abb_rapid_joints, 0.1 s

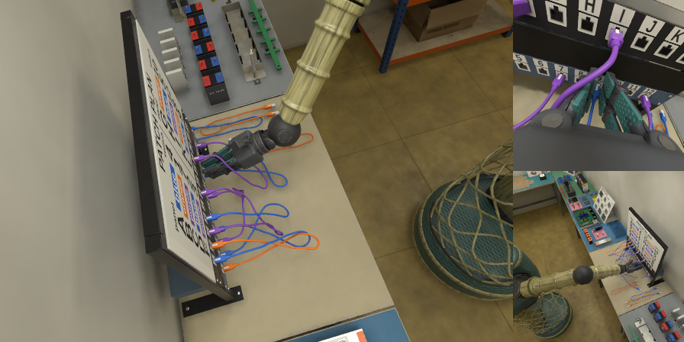R joints 123 33 14 92 3 37 147, 991 -450 949, 92 -17 -36, -19 -98 -2, 13. Torso joints 619. Base. Camera 981 39 1757, -11 -46 -88, -89 43 -12
MoveAbsJ [123.2,33.3,14.4,92.1,3.5,37.1,147.1], vmax, fine, tool0;
g_MoveTo 12.6;
Set_torso [619.1];
Set_base [0.0,0.0,0.0];

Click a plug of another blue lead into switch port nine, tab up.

MoveAbsJ [122.1,32.2,14.3,90.4,3.1,37.5,146.2], vmax, fine, tool0;
g_MoveTo 0.0;
